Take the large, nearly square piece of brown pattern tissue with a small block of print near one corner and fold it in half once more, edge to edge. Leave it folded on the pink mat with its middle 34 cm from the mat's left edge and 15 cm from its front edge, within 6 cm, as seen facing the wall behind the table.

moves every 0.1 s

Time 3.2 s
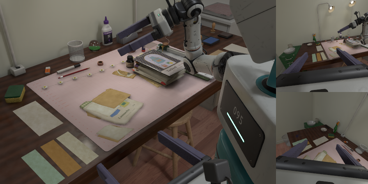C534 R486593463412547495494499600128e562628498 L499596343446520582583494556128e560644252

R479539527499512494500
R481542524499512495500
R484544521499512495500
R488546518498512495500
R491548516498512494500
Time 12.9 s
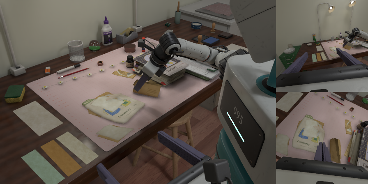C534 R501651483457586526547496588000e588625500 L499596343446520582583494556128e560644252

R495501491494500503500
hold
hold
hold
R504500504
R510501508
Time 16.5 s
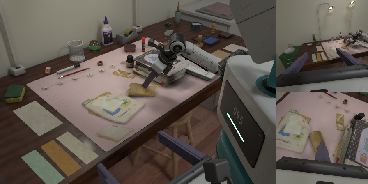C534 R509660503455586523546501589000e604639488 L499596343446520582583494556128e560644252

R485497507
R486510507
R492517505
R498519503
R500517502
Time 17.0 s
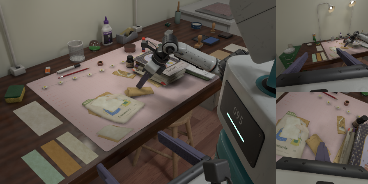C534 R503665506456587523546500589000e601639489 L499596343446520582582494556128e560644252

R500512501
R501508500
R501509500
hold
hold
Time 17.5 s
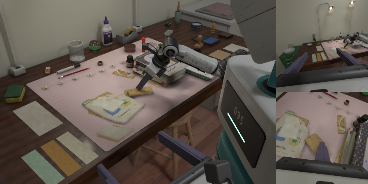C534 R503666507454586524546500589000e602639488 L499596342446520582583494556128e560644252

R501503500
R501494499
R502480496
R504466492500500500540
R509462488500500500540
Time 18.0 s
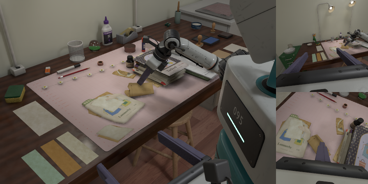C534 R505656504455586523546501589000e600637491 L499596343446520582583494556128e560644252

R514463484500500499540e497483511
R517465482500500499540e504476512
R517469482500500500540e505477510
R513477486500500500540e501486507
R508486491500500499540e497492505
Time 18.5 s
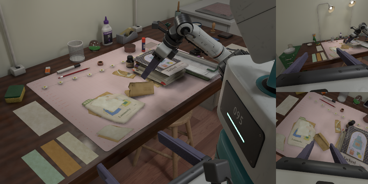C534 R513639496455586524547500589081e600628496 L499596343446520582583494556128e560644252

R503493496500500499539
hold
R500500500
hold
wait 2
R497503501499500500460
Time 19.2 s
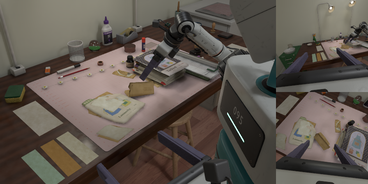C534 R513638495456587523547500588110e599627496 L499596343446520582583494556128e560644252

R494507503499500500460
R489512505500500499460
R485517506499500498500
R485519506499500498500
R488519505
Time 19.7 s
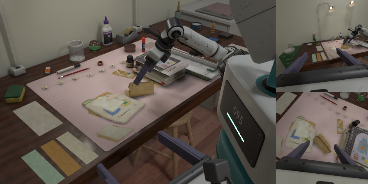C534 R506647498459588522547500588108e598626497 L499596343446520582582494556128e560644252

R493515504
R497511502500500500460
R499506501500500500460
R500502500500500500460
R500500500500500500460
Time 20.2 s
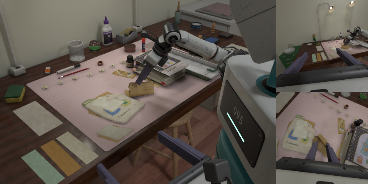C534 R505651499459588522547500589025e598626497 L499596343446520582583494556128e560644252

R500499500500500500464
hold
hold
hold
R500506500
R500512502
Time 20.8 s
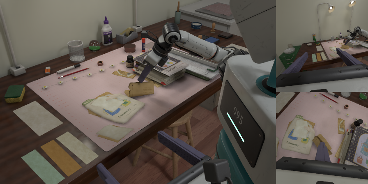C534 R505652499459588522547500588000e599626497 L499596343446520582583494556128e560644252

R499513505
R499511508
R499510509
R499511509
R499513507
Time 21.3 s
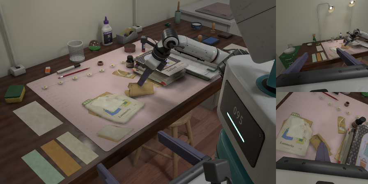C534 R504658503459588522546500589000e601628495 L499596343446520582583494556128e560644252

R500514506
R500514504
R501515502
R501514501e507501497
R500512500e505500498
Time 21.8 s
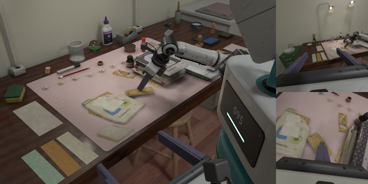C534 R505666505458588522546500589000e604630493 L499596343446520582583494556128e560644252

R500508500e503500499
hold
hold
R500497499
R500486498
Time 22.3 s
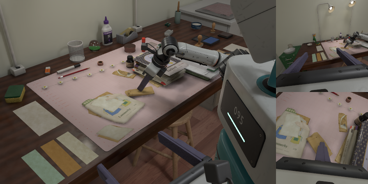C534 R505666505458588522547500589000e604629493 L499596342446520582583494556128e560644252

R499476495
R499474491
R494478490
R489483491
R487491492
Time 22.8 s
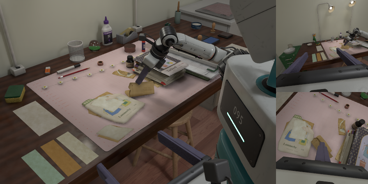C534 R502654500458588522547500588000e597626497 L499596343446520582583494556128e560644252

R487497494
R491499496
hold
hold
hold
hold
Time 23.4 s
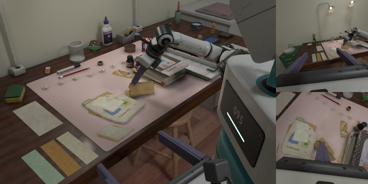C534 R498653499459588522547500588000e594623499 L499596343446520582582494556128e560644252

R499505504
R497511507
R497514506
R498515503
R499515499e506500499
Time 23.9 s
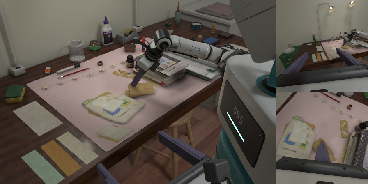C534 R497659501459588522547500588000e595624499 L499596343446520582583494556128e560644252

R500516495
R501515493
R501514493
R501512496
R500509498
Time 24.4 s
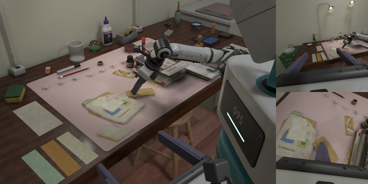C534 R497666498458588522547500588000e597625498 L499596343446520582583494556128e560644252

R500507499
hold
R501500500
R503492501
R507490504
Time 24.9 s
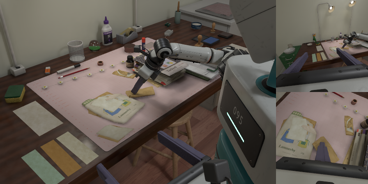C534 R498665499459588522547500588000e597625498 L499596343446520582583494556128e560644252

R512492505
R515499504
R513504502
R508508500
R504510498
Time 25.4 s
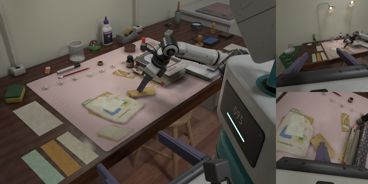C534 R504665500458588522547500588000e603628494 L499596343446520582583494556128e560644252

R501510498
R500508499
R501508500
hold
hold
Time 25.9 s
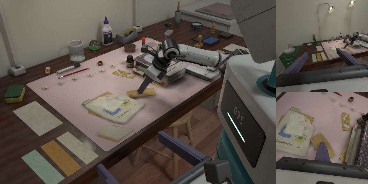C534 R505666500458588523547500588000e604629493 L499596342446520582583494556128e560644252

R501499500
R503491501e500496503
R508488503
R514491504
R516499505e513512488
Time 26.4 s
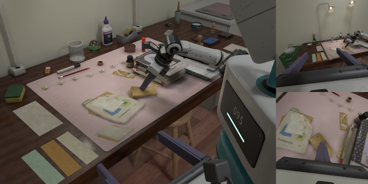C534 R508662501458588522547500589000e606629493 L499596343446520582583494556128e560644252

R515505504e512519484
R511509502e509514487
R506512500
R502511500
R500507500
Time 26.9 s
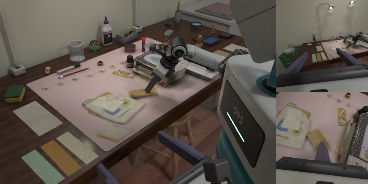C534 R513666502458588522546500589000e611635487 L499596343446520582583494556128e560644252

R500507500
R501506500
R501498499
R500487498
R496477495
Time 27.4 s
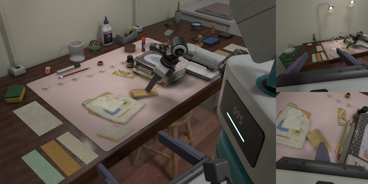C534 R513664501459588522547500588000e610634488 L499596343446520582583494556128e560644252

R494474491
R493477491
R492481491
R495489494
hold
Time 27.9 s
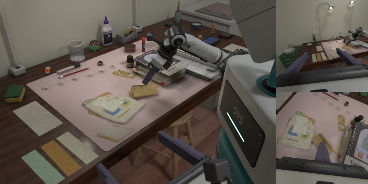C534 R510653497459588522547500588000e602630494 L499596343446520582583494556128e560644252

hold
hold
hold
R490504498
R480508495
R476512492
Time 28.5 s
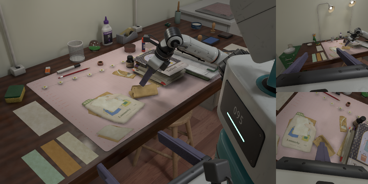C534 R505654496459588522547500588000e599629496 L499596343446520582582494556128e560644252

R477515490
R483517493
R491519497
R496518500e505500499
R499516501e508500499
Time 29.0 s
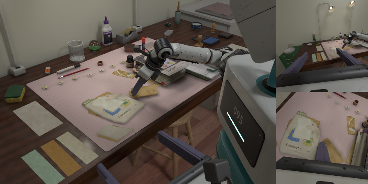C534 R498663493459588522547500588000e595626498 L499596343446520582582494556128e560644252

R500512501
R500508501
R500508501
R501506501
R502499500
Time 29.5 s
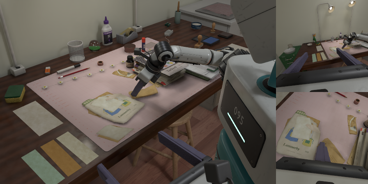C534 R498666493458588522547500589000e596626498 L499596342446520582583494556128e560644252

R503490500
R507486501
R512488502
R514498503
R512507505500500500500
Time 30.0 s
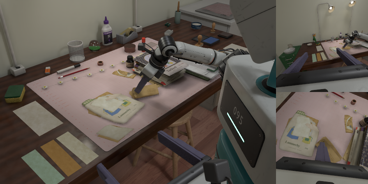C534 R502662494459588522547500588000e599628496 L499596343446520582583494556128e560644252

R507512505
R503513503
R501511502
R501508501
R501508501
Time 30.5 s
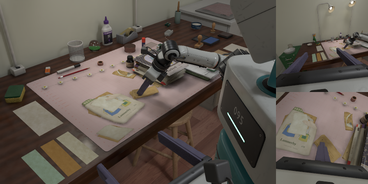C534 R504666496457588522546500589000e603630493 L499596342446520582583494556128e560644252

R501506501
R502497500
R504486499
R509478499
R513479499
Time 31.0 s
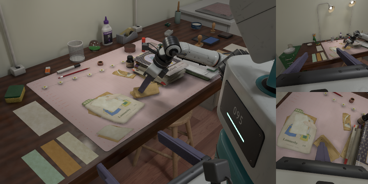C534 R506661495458588522546500589000e603630493 L499596343446520582583494556128e560644252

R509489500
hold
R500500500
hold
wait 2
R505504504
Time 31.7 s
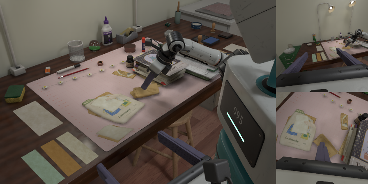C534 R509658496458588522546500589000e603631493 L499596343446520582583494556128e560644252

R510508508e515503492
R509512508
R505515505
R501515503
R500514502
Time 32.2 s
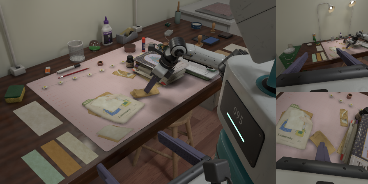C534 R512665499458588522546500589000e610633489 L499596343446520582583494556128e560644252

R500511502
R500508501
R500507501
R500506501
R501498500
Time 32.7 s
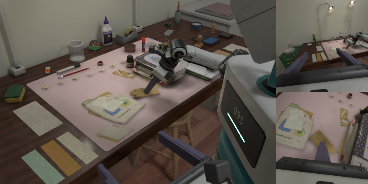C534 R512666499458588522546500589000e610633488 L499596343446520582583494556128e560644252

R503489499
R506484501
R511487503
R513499505
R512508506
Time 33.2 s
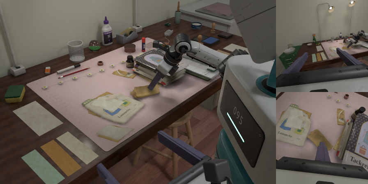C534 R517662500458588522546500589000e612634487 L499596343446520582583494556128e560644252

R508513506
R504514504e506509490
R501511503e500512491
R500507501e498510494
R500507501e499506497
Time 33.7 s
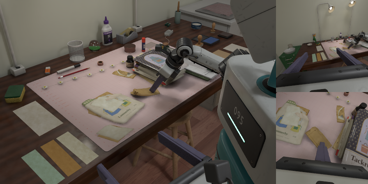C534 R518666502457588522546500589000e615638482 L499596342446520582583494556128e560644252

R500506501
R500496500
R499485498
R495477493
R493476490e487486517
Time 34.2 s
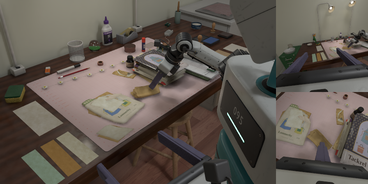C534 R517659500458588522546500589000e611637485 L499596343446520582583494556128e560644252

R495486493e493487512
hold
hold
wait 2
R503504508
R506508516
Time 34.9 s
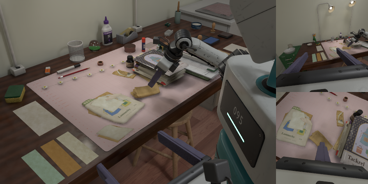C534 R517657500458588522546500589000e610635487 L499596343446520582583494556128e560644252

R506513514
R504517509
R501518506
R500516505
R500512503
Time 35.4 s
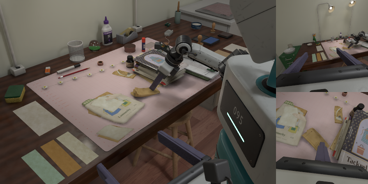C534 R518666505458588522546500589000e615637483 L499596343446520582583494556128e560644252

R500506501
R500499500
R499489498
R495479492
R489476485
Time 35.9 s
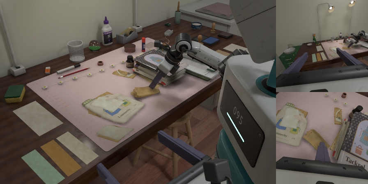C534 R517661504458588522546500589000e612636485 L499596343446520582583494556128e560644252

R478483480
R469491478e469481525
R466498480
R468505485
R478513492
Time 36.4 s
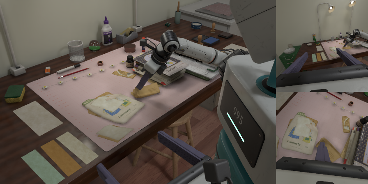C534 R502658494459588522547499588000e597627497 L499596343446520582582494556128e560644252

R489518498
R496519500
R498518501
R499513502
R500508501
